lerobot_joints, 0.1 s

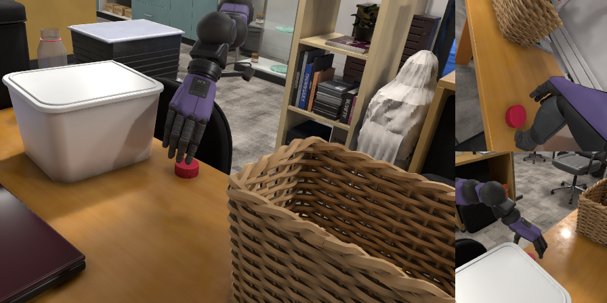R joints 29 -1 99 19 -59 -22, 387 -275 60, -10 -17 -98, 87 -50 0, 73, tips 15 4 122, 21 91 122, 4 92 123, -12 92 120, -28 92 103. Torso joints 395. Base. Camera 1063 -559 431, -78 43 -45, 43 90 10
{"j1.pos": 29.2, "j2.pos": -0.7, "j3.pos": 98.6, "j4.pos": 18.5, "j5.pos": -59.2, "j6.pos": -22.3, "grip.pos": 78, "thumb_x.pos": 14.9, "thumb_y.pos": 3.5, "thumb_z.pos": 122.1, "index_x.pos": 21.2, "index_y.pos": 91.1, "index_z.pos": 122.4, "middle_x.pos": 4.0, "middle_y.pos": 91.7, "middle_z.pos": 123.0, "ring_x.pos": -12.5, "ring_y.pos": 91.5, "ring_z.pos": 119.7, "little_x.pos": -27.5, "little_y.pos": 92.2, "little_z.pos": 103.0, "t1.pos": 395.5, "forward.pos": 0.0, "left.pos": 0.0, "turn_left.pos": 0.0}

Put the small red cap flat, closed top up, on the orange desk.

{"j1.pos": 27.9, "j2.pos": -0.6, "j3.pos": 97.6, "j4.pos": 21.9, "j5.pos": -57.9, "j6.pos": -23.5, "grip.pos": 78, "thumb_x.pos": 14.9, "thumb_y.pos": 3.7, "thumb_z.pos": 122.1, "index_x.pos": 21.2, "index_y.pos": 91.1, "index_z.pos": 123.0, "middle_x.pos": 4.0, "middle_y.pos": 91.5, "middle_z.pos": 123.0, "ring_x.pos": -12.5, "ring_y.pos": 91.3, "ring_z.pos": 119.7, "little_x.pos": -27.4, "little_y.pos": 92.2, "little_z.pos": 103.2, "t1.pos": 395.5, "forward.pos": 0.0, "left.pos": 0.0, "turn_left.pos": 0.0}
